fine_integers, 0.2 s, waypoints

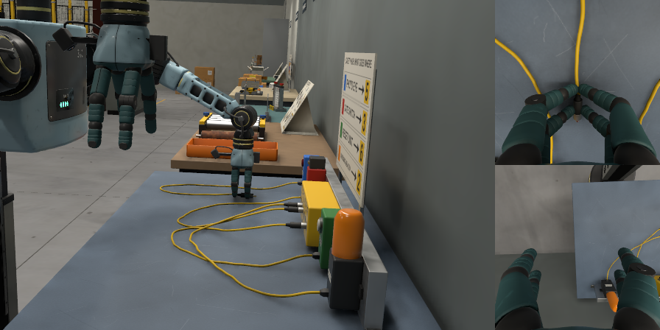R 327 -346 317, 0 0 -100, 0 100 0, 112, tips 19 -66 131, 19 66 131, -19 66 131, -19 -66 131. L 430 485 18, 0 0 -100, -1 100 0, 0, tips 19 8 128, 19 -6 128, -19 -11 130, -19 12 130. Base. Camera 527 -1039 427, -5 98 -21, 100 6 4
32743,-34611,31681,1,-31392,-5,11170,1858,-6585,13116,1857,6569,13121,-1857,6569,13121,-1857,-6569,13122,42990,48543,1783,-218,31397,-4,0,1867,803,12848,1857,-639,12846,-1857,-1073,12984,-1857,1166,12997,0,0,0

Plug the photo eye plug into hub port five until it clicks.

32666,-34605,31711,0,-31411,-2,11170,1858,-6583,13116,1857,6567,13123,-1857,6567,13123,-1857,-6567,13122,43482,46657,8482,-197,31445,-21,0,1869,-1774,11164,1857,2924,9857,-1857,2989,9690,-1857,-2937,9696,-16,16,-3
